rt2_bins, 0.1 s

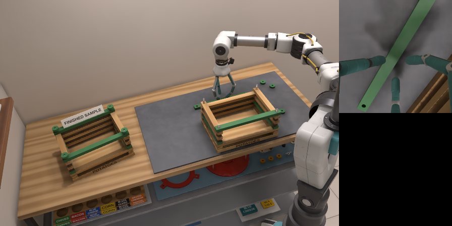R 617 -282 60, 0 0 -100, -84 54 0, 39, tips 0 -26 199, 22 13 199, -22 13 199. Base. Camera -151 800 1144, 55 -50 -66, -74 -67 -11

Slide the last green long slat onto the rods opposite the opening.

0 128 128 128 128 128 128 198 128 128 128 128 128 128 128 128 128 128 128 128
